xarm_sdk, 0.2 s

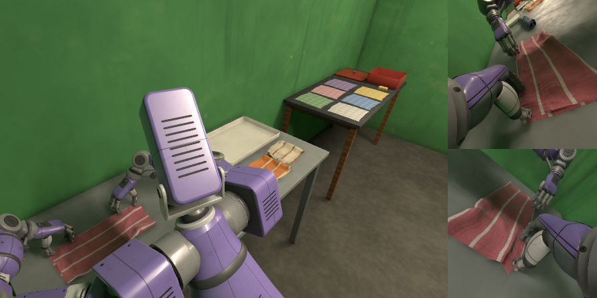R 561 -44 857, 1 3 -100, 5 100 3, 47, tips 15 14 125, 21 76 125, 4 76 125, -12 77 121. L 568 214 856, 0 -3 -100, -14 99 -3, 48, tips 15 -15 124, 21 -78 125, 4 -78 125, -13 -79 122. Base. Camera -235 310 1702, 52 -65 -56, -76 -65 5
right.set_servo_cartesian([561.2, -44.0, 856.7, 178.2, 0.2, 177.0])
right.set_gripper_position(415)
right.move_thumb(14.9, 13.9, 124.5)
right.move_index(21.3, 75.8, 125.4)
right.move_middle(3.8, 75.9, 125.4)
right.move_ring(-12.3, 76.7, 121.5)
left.set_servo_cartesian([567.5, 214.2, 856.2, -178.3, 0.0, -171.7])
left.set_gripper_position(423)
left.move_thumb(14.9, -15.1, 124.3)
left.move_index(20.9, -77.6, 125.0)
left.move_middle(3.9, -78.2, 124.7)
left.move_ring(-12.8, -79.0, 122.0)
base.move(0.0, 0.0, 0.0)

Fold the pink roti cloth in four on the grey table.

right.set_servo_cartesian([561.4, -43.9, 855.1, 178.0, 0.2, 177.1])
right.set_gripper_position(395)
right.move_thumb(14.9, 16.9, 124.5)
right.move_index(21.2, 75.3, 125.4)
right.move_middle(3.9, 75.4, 125.4)
right.move_ring(-12.3, 76.8, 121.4)
left.set_servo_cartesian([567.9, 214.0, 854.3, -178.2, -0.1, -171.8])
left.set_gripper_position(194)
left.move_thumb(15.9, -35.1, 121.3)
left.move_index(20.9, -63.6, 123.0)
left.move_middle(3.9, -68.2, 123.7)
left.move_ring(-12.8, -71.0, 122.0)
